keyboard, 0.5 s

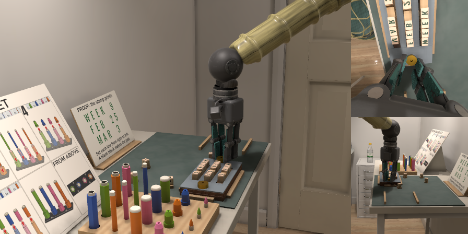R 120 406 1079, 0 100 -1, -73 0 68, 23. Camera 1236, -1 27 96, 100 3 0

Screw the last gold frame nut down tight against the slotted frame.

> d4 s13 e55 x2
